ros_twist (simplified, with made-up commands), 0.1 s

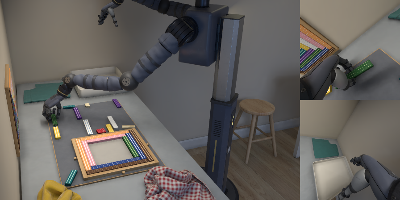R 622 4 430, 0 0 -100, 100 0 0, 96, tips 15 -12 123, 21 106 124, 4 106 125, -13 107 122, -28 104 102. L 648 491 24, 0 0 -100, -65 -76 0, 21, tips 15 -27 125, 24 -63 126, 7 -63 126, -10 -40 66, -22 -39 59. Base. Camera -517 1609 804, 43 -81 -40, -88 -47 1

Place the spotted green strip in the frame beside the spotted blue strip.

right_twist: {linear: {x: 0.000, y: 0.000, z: 0.000}, angular: {x: 0.00, y: 0.00, z: 0.00}}
right_gripper: {position: 0.096}
right_thumb: {thumb_x: 0.000, thumb_y: 0.000, thumb_z: 0.000}
right_index: {index_x: 0.000, index_y: 0.000, index_z: 0.000}
right_middle: {middle_x: 0.000, middle_y: 0.000, middle_z: 0.000}
right_ring: {ring_x: 0.000, ring_y: 0.000, ring_z: 0.000}
right_little: {little_x: 0.000, little_y: 0.000, little_z: 0.000}
left_twist: {linear: {x: -0.047, y: 0.016, z: 0.071}, angular: {x: 0.08, y: -0.01, z: 0.22}}
left_gripper: {position: 0.006}
left_thumb: {thumb_x: 0.000, thumb_y: 0.000, thumb_z: 0.000}
left_index: {index_x: 0.000, index_y: 0.000, index_z: 0.000}
left_middle: {middle_x: 0.000, middle_y: 0.000, middle_z: 0.000}
left_ring: {ring_x: 0.000, ring_y: 0.000, ring_z: 0.000}
left_little: {little_x: 0.000, little_y: 0.000, little_z: 0.000}
cmd_vel: {linear: {x: 0.000, y: 0.000}, angular: {z: 0.00}}
